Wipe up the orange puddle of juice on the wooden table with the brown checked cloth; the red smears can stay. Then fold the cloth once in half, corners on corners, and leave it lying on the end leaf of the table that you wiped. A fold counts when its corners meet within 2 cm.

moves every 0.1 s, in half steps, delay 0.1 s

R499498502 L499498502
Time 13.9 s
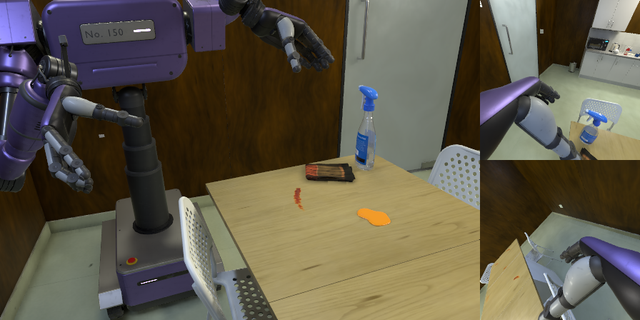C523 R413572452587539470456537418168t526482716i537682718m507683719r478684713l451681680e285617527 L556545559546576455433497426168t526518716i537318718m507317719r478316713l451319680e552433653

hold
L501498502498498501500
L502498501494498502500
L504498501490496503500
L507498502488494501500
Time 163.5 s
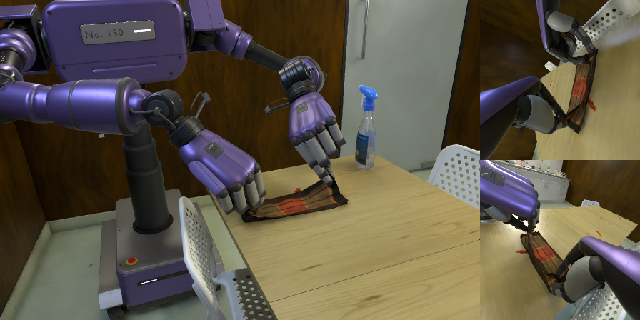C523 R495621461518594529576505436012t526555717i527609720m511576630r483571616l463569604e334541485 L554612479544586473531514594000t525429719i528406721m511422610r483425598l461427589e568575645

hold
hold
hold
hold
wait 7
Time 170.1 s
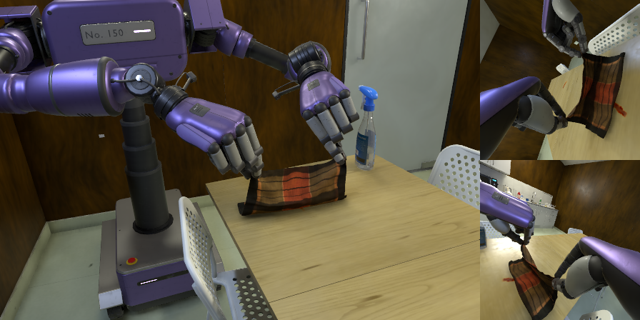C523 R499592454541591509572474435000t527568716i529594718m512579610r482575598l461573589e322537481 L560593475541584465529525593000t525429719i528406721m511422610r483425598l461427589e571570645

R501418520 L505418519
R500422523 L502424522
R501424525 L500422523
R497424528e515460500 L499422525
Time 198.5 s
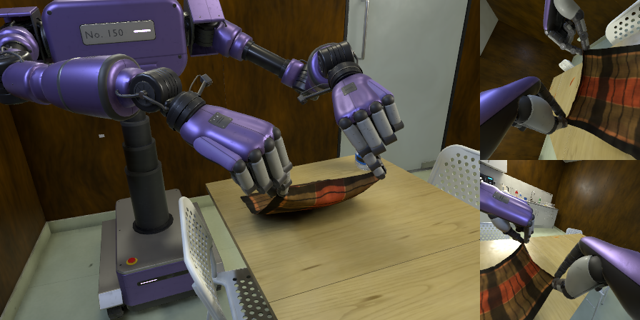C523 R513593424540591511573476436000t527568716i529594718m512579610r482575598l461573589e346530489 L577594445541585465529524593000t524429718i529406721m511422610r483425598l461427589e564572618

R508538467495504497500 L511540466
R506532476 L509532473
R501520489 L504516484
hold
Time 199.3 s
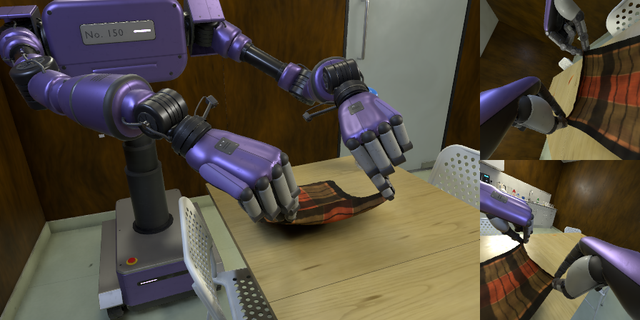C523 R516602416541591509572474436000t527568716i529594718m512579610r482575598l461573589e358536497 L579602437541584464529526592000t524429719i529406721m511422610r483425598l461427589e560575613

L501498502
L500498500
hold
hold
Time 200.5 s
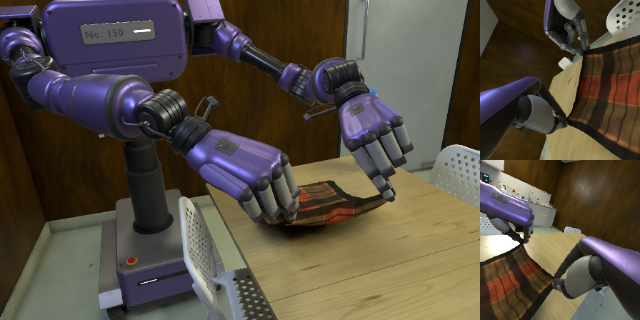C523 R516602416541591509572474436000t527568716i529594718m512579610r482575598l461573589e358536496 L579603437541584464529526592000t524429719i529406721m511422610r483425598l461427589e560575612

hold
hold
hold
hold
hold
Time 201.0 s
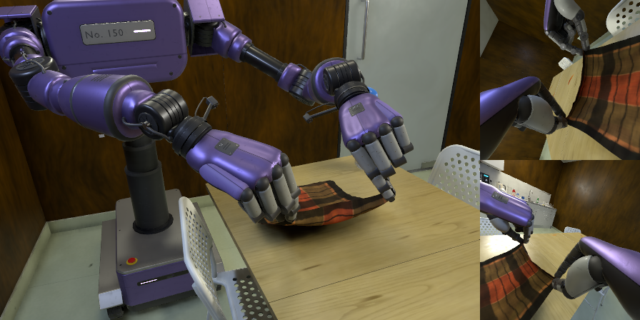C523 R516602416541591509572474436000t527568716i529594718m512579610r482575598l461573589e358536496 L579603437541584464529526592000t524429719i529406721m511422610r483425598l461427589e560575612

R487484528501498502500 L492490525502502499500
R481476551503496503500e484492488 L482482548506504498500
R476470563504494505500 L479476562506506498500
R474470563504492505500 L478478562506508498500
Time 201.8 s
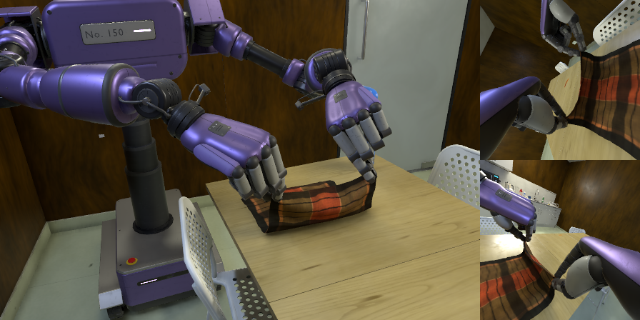C523 R509598433538592511575476439000t527568716i529594718m512579610r482575598l461573589e339531486 L573598455541584464534522591000t524429719i529406721m511422610r483425598l461427589e567572629

R477494566 L479500566
R476504565 L480508563
R474518563 L480518563
R476526563 L481524561504498501500
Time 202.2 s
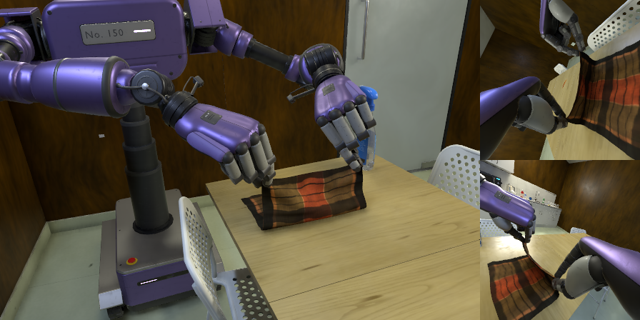C523 R504597448538592512575477438000t527568716i529594718m512579610r482575598l461573589e328529481 L567597470541584464534522591000t524429719i529406721m511422610r483425598l461427589e571569645

R478534562e494530502 L483532559
R479538562e492526502 L482536557
R480544557 L484538554
R481548551503498503500 L485546550
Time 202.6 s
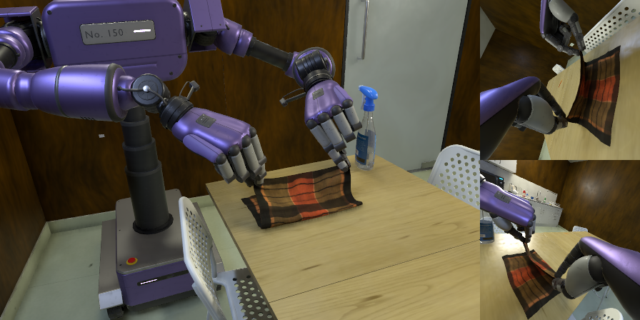C523 R499604461538592512575477438000t527568716i529594718m512579610r482575598l461573589e323534480 L563604482541584464534522591000t524429719i529406721m511422610r483425598l461427589e573567658

R485548550 L487548545
R486548547 L488548541
R488540539 L492540533
R489532528e504520505 L493534527
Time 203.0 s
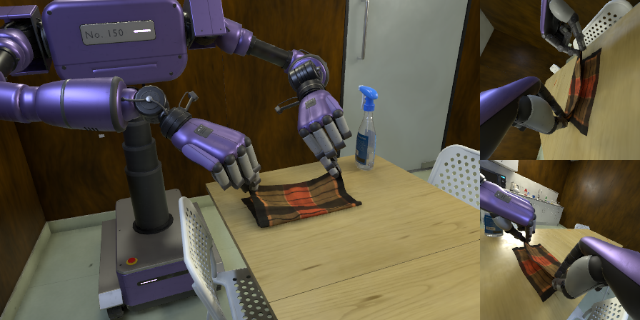C523 R497613469538592513575478438000t527568716i529594718m512579610r482575598l461573589e320541481 L561613490541584465534522592000t524429719i529406721m511422610r483425598l461427589e572567665

R493520519e507506504 L496520516
L500508508
hold
hold
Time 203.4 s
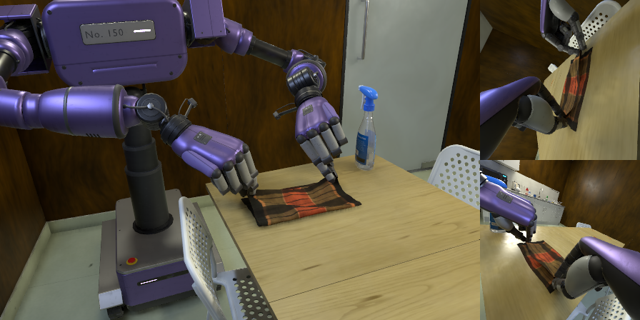C523 R495617473537592513575478438000t527568716i529594718m512579610r482575598l461573589e319544482 L560618493541584465534522592000t524429719i529406721m511422610r483425598l461427589e572567668

hold
hold
L499498504
R499500502 L497498505
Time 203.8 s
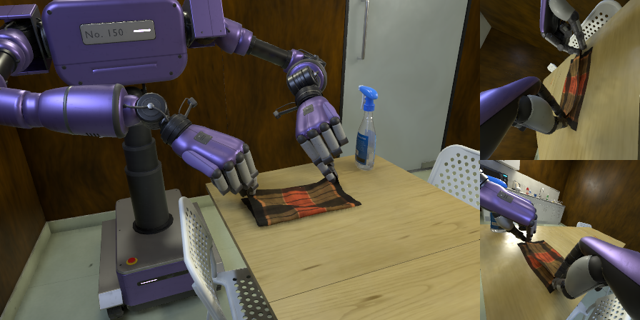C523 R495617473537592514576479438000t527568716i529594718m512579610r482575598l461573589e320544482 L560618493541585466533521592000t524429719i529406721m511422610r483425598l461427589e572567667

hold
hold
hold
hold
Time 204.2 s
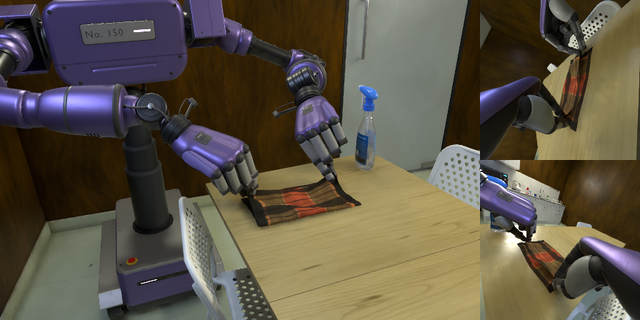C523 R495618473537592514576479438000t527568716i529594718m512579610r482575598l461573589e320544482 L559618493541585466533521592000t524429719i529406721m511422610r483425598l461427589e572567668

hold
hold
hold
hold
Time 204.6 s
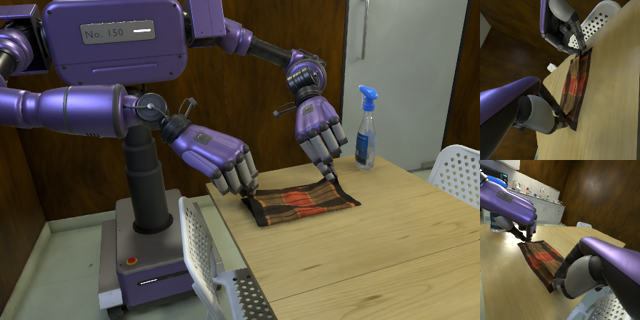C523 R495618473537592514576479438000t527568716i529594718m512579610r482575598l461573589e320544482 L559618493541585466533521592000t524429719i529406721m511422610r483425598l461427589e572567668

hold
hold
hold
hold
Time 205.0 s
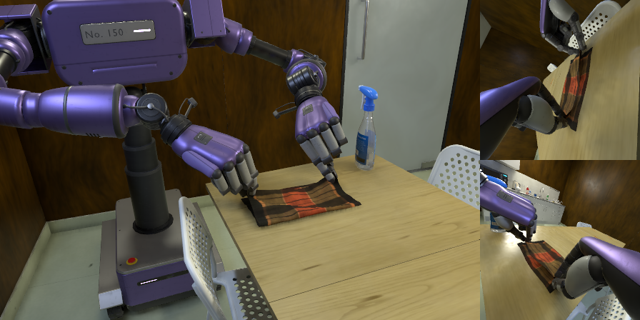C523 R495618473537592514576479438000t527568716i529594718m512579610r482575598l461573589e320544482 L559618493541585466533521592000t524429719i529406721m511422610r483425598l461427589e572567668

hold
hold
hold
hold
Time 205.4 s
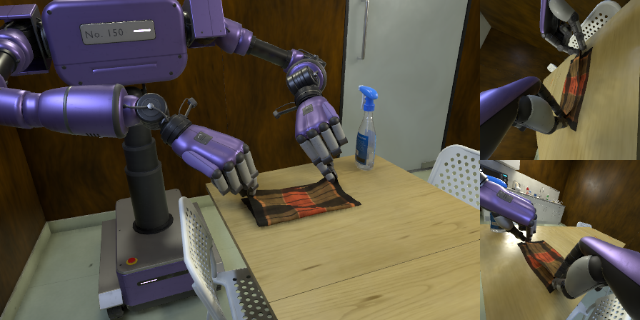C523 R495618473537592514576479438000t527568716i529594718m512579610r482575598l461573589e320544482 L559618493541585466533521592000t524429719i529406721m511422610r483425598l461427589e572567668

hold
hold
hold
hold
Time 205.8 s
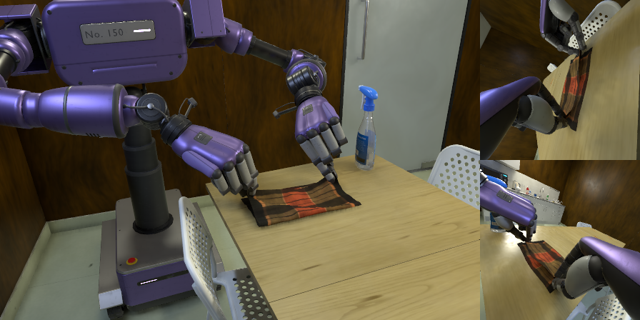C523 R495618473537592514576479438000t527568716i529594718m512579610r482575598l461573589e320544482 L559618493541585466533521592000t524429719i529406721m511422610r483425598l461427589e572567668

hold
hold
hold
hold
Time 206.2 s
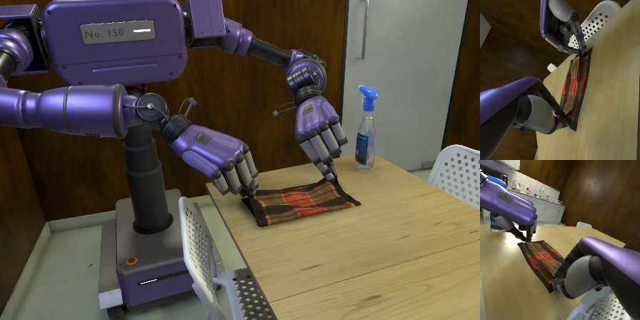C523 R495618473537592514576479438000t527568716i529594718m512579610r482575598l461573589e320544482 L559618493541585466533521592000t524429719i529406721m511422610r483425598l461427589e572567668

hold
hold
hold
hold
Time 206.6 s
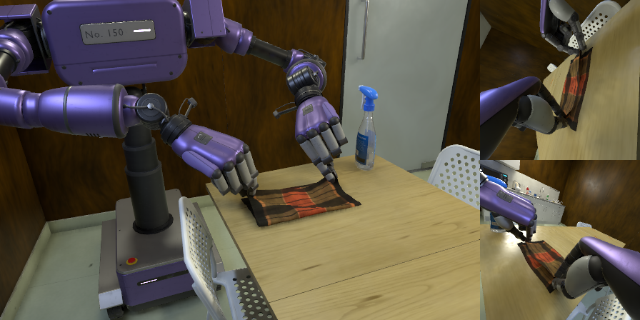C523 R495618473537592514576479438000t527568716i529594718m512579610r482575598l461573589e320544482 L559618493541585466533521592000t524429719i529406721m511422610r483425598l461427589e572567668

hold
hold
hold
hold
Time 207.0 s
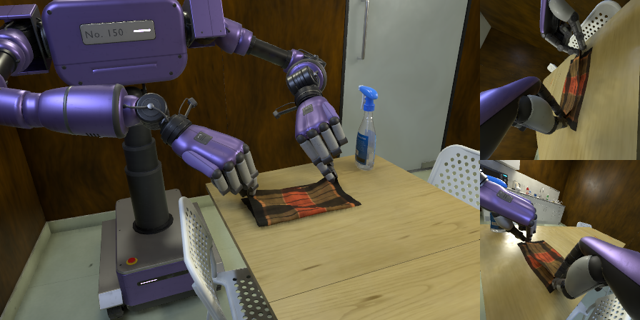C523 R495618473537592514576479438000t527568716i529594718m512579610r482575598l461573589e320544482 L559618493541585466533521592000t524429719i529406721m511422610r483425598l461427589e572567668

hold
hold
hold
hold
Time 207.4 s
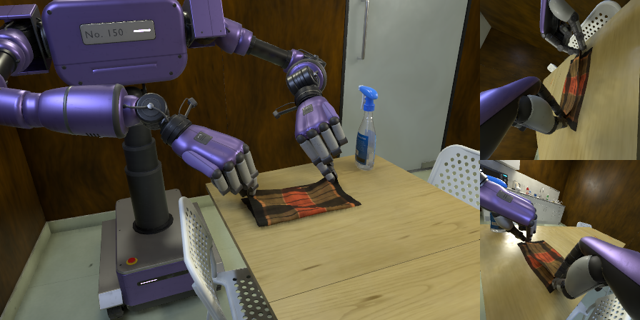C523 R495618473537592514576479438000t527568716i529594718m512579610r482575598l461573589e320544482 L559618493541585466533521592000t524429719i529406721m511422610r483425598l461427589e572567668

hold
hold
hold
hold
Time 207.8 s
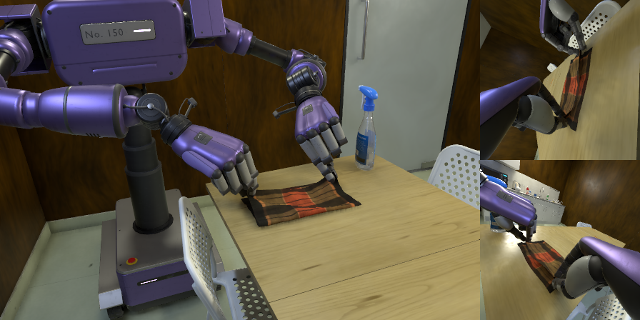C523 R495618473537592514576479438000t527568716i529594718m512579610r482575598l461573589e320544482 L559618493541585466533521592000t524429719i529406721m511422610r483425598l461427589e572567668

hold
hold
hold
hold
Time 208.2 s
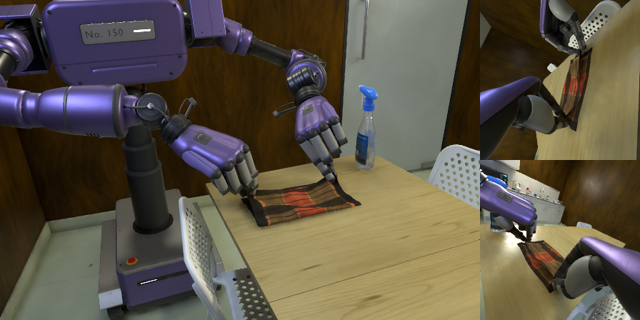C523 R495618473537592514576479438000t527568716i529594718m512579610r482575598l461573589e320544482 L559618493541585466533521592000t524429719i529406721m511422610r483425598l461427589e572567668

hold
hold
hold
hold
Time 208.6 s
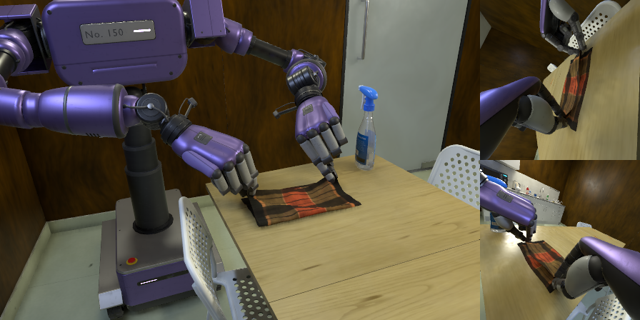C523 R495618473537592514576479438000t527568716i529594718m512579610r482575598l461573589e320544482 L559618493541585466533521592000t524429719i529406721m511422610r483425598l461427589e572567668

hold
hold
hold
hold
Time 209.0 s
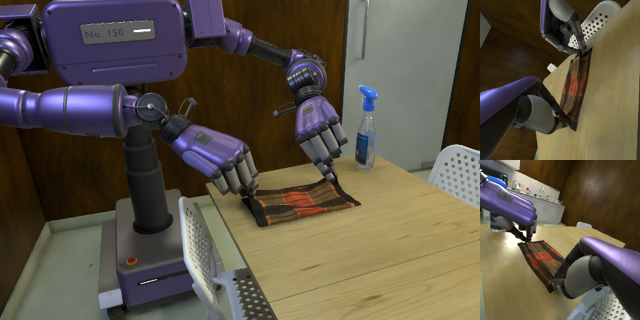C523 R495618473537592514576479438000t527568716i529594718m512579610r482575598l461573589e320544482 L559618493541585466533521592000t524429718i529406721m511422610r483425598l461427589e572567668

hold
hold
hold
hold
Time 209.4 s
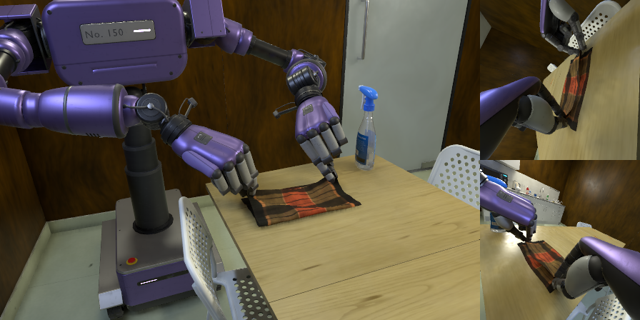C523 R495618473537592514576479438000t527568716i529594718m512579610r482575598l461573589e320544482 L559618493541585466533521592000t524429718i529406721m511422610r483425598l461427589e572567668

hold
hold
hold
R498504509501500502500 L500502508502500499500
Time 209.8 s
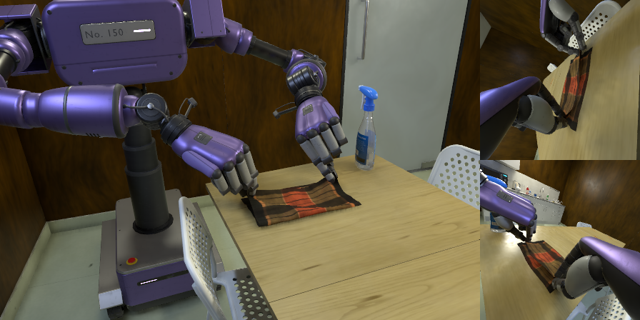C523 R495618473537592514576479438000t527568716i529594718m512579610r482575598l461573589e320544482 L559618493541585466533521592000t524429718i529406721m511422610r483425598l461427589e572567668

R497510513503500503500 L497508513504500499500
R498512515504500505500 L495510514505500496500
R498510515504500505500 L495512514505500496500
R498508515504500505500 L497510513506500498500
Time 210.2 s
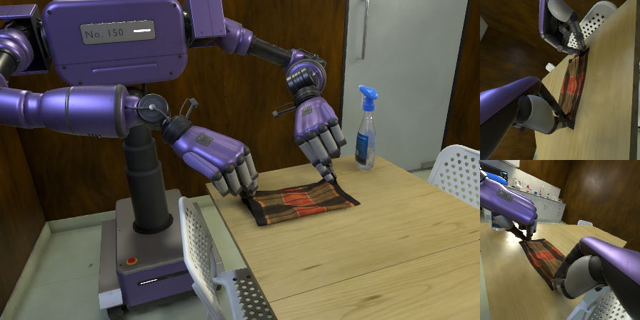C523 R495620475534593516576482438000t527568716i529594718m512579610r482575598l461573589e321543482 L559620495542585468534517592000t524429719i529406721m511422610r483425598l461427589e572567668

R497510513504500505500 L498510515506500498500
R498506509 L499504511504500499500
hold
Rt500506498i501494498
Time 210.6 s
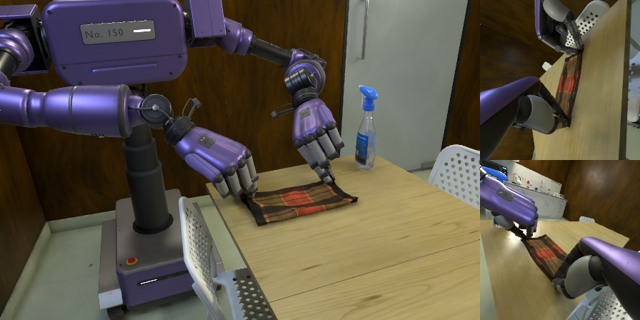C523 R495622477532593517577485438000t527568716i529594718m512579610r482575598l461573589e322543482 L558622497543586471534514593000t524429718i529406721m511422610r483425598l461427589e572566668

Rt500504499i500496499r500501499
Ri501495499
hold
Rt500501500i500498500
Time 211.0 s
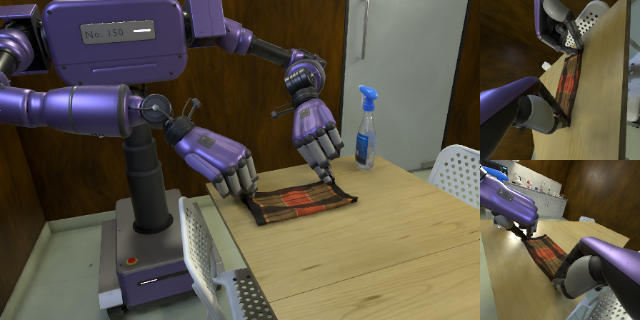C523 R495622477532593517577485438000t527568716i529594718m512578610r482575598l461573589e322543482 L558622497543586471534514593000t524429718i529406721m511422610r483425598l461427589e572566667

Rt500502500r499500500l501500501
Rm500500501r500500501
Rt500499500i500500499m500500503r500499502l501499502 Lt503487495i502513495m500500502r500500501l501500501
Rt500492500i499508500m500496506r501496505l501499503 Lt503502498i499493500m500499506r499500506l501500505
Rt500484501i498517501m499496512r500494510l502495509 Lt502517499i498484499m500502515r500504513l502504511
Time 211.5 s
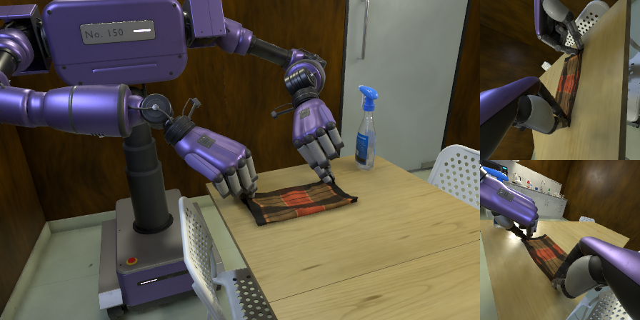C523 R494622477532593517577485438000t527568717i529595719m512578611r482575599l461573590e322543482 L558622497543586471534514593000t524429718i528406721m511422610r483425598l461427589e572566667

Rt500483501i498518501m499499510r500498509l501497508 Lt502521500i498480499m500502516r500504514l502504512
Rt499483502m499500507r500499507 Lt500521501i498484499l501503508
Rt499486501m500500504r500500504l500500503 Lt501515501m499501505r500501505l500501504
Rt498488501i499502500m500500504r500500504l501500503 Lt502511500i500498500m499500502l500500502
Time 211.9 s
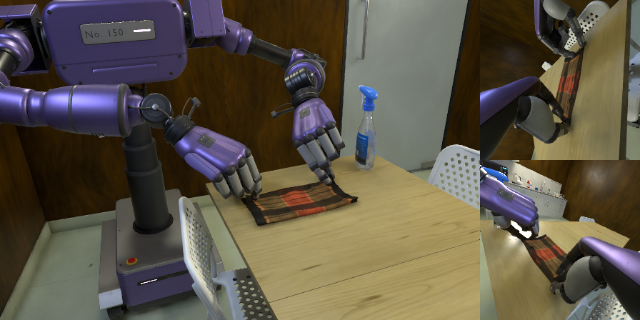C523 R495621477532593517577485438014t527554717i527612719m511576623r483570609l462569598e322543482 L558621497543586471534514593015t525447717i527388719m511423628r483429613l463431602e572566667

Rm500500504r500500504l501500503
Rt498491502m500501504r500500503l501500503 Lt503506501r500500501
Rr500500503l500500503 Li499500500
Rt498493502i501500500m499501502 Lt503503502
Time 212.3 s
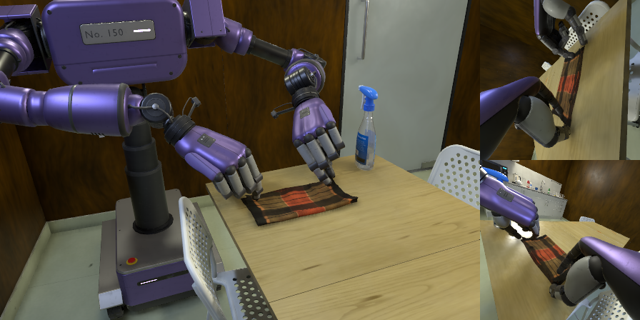C523 R495621477532593518577486438020t527549717i527615719m511575628r483570614l463569602e323543482 L558621497543586471534514593023t525454716i527386719m511423630r483430615l462431604e572566667

R497506505 Lt503502502i500500501
R497506505500500500500t497494502 Lt503501501i500500501
R497508505504498505500m499500500 L502504506506500498500i499500500
R497508503511496516500 L503502510514500496500t504501501i499501499
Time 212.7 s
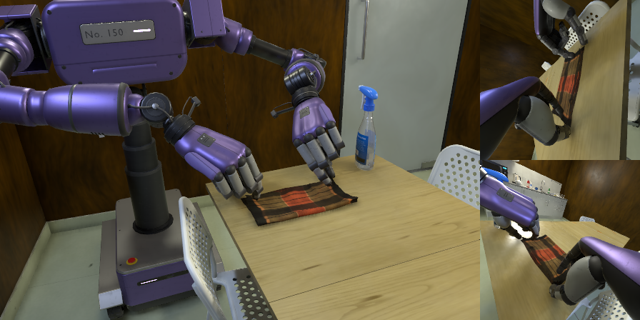C523 R494621477530593519577487438020t527550718i528615719m510576630r483570616l462569604e323541482 L558621498544586473534512593022t526452717i527385720m511423630r483430616l463431604e573566666

R495506504515496519500 L505500511519500493500
R493504506513496517500m499500500 L506498513521500492500t503501501
R490502509510498514500i500499500 L504498514519500495500
R488498509505500509500e522498506 L506496515512500497500t500499500i501500500
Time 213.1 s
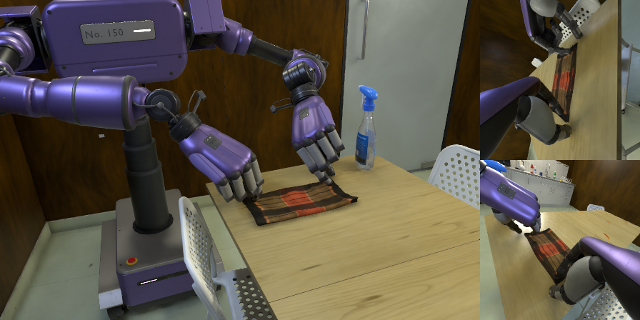C523 R492622478517594530580505440026t525544719i528615720m510576630r483570616l462569604e330536483 L560622501548586486535496594022t529453719i527386719m511423630r483430616l463431604e573566658

R487500512501500504500t500502499i499499500e509500502 L509496516506498498500t498498499i500499500
R485500512t501506499i498499500 L507496519
R484502511t502506499 L507498519t498498499i499500500
R484502509i497498499m501500500 L509500518500500500500i499500500
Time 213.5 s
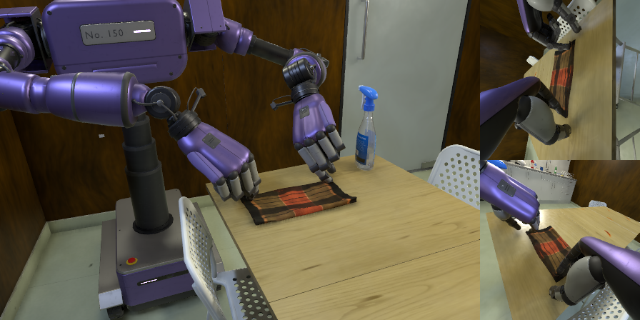C523 R490622480516594530580506440023t525547718i528615720m509576630r483570616l462569604e329534482 L561621504549586488534493594021t527451718i527386719m511423630r483430616l463431604e574565659

R482502511 L507500519
R482502511 L507500519
R488502508 L506500515i499500500
R493502504
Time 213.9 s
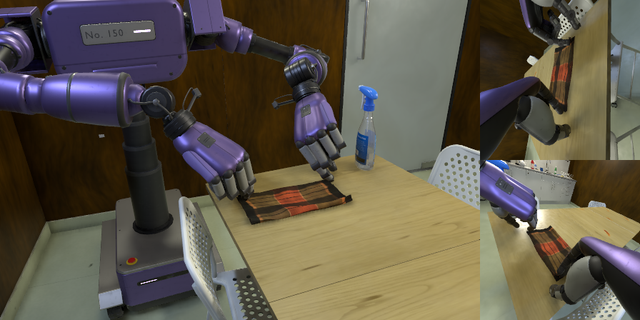C523 R487622481517594530580505440020t526549718i526615719m511576630r483570616l462569604e326534481 L563622508549586488535493594020t527451717i527386719m511423630r483430616l463431604e575561663

R497502503
hold
Ri499498500
R497506503 L501502502i501500500
R497510503 L501506504
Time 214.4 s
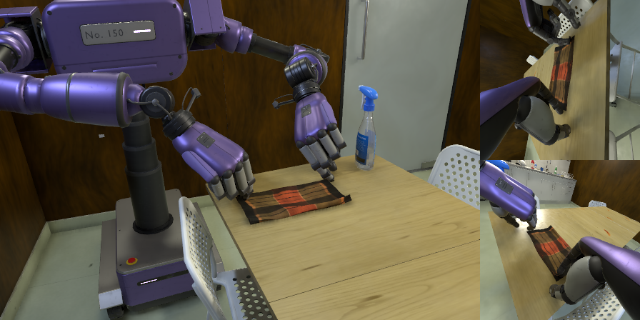C523 R487622481516594530580506440020t526549718i526615719m511576630r483570616l462569604e325534481 L563622508549586488534493594020t527451717i527386720m511423630r483430616l463431604e575561664

R497512503i499498500 L501508504m499500500
Ri499498500
hold
R497512505 Lm499501500
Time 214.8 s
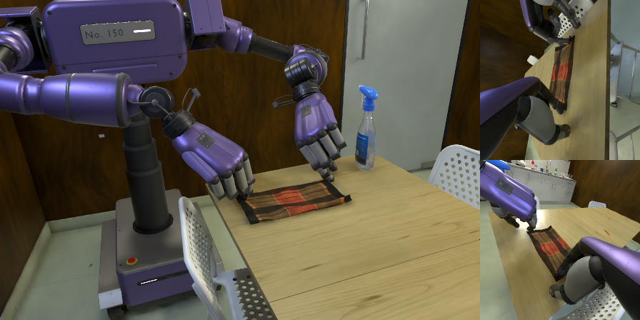C523 R487622481517594530580505440020t526549718i526614719m511576629r483570616l462569604e325534481 L563622508549586488534494594020t527451717i527386719m510423630r483430616l463431604e575561664

L499508504i500499500m498501500
hold
Lm498500500
Li501499500m497500500
Ri499500500 Li501498500
hold
Lm499501499
R497506505 Li498497501m500501499
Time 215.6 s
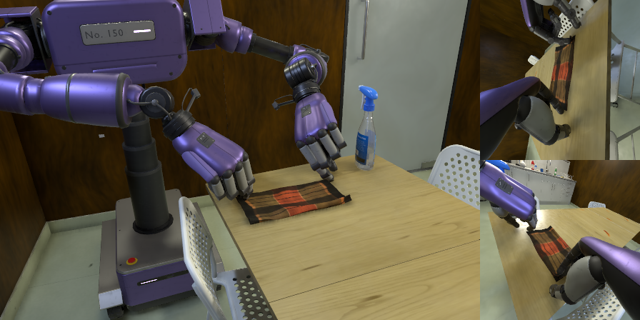C523 R487622481517594530580505440020t526549718i526613719m511576629r483570616l462569604e325534481 L563622507549586487534494594019t527451717i530387719m507423631r483430616l463431604e575561664

R499496504 Li497497501m501501499
R497492505i499500500 Li496497501
R492494508 Li495496501m501500500
R488496509 Li494496500
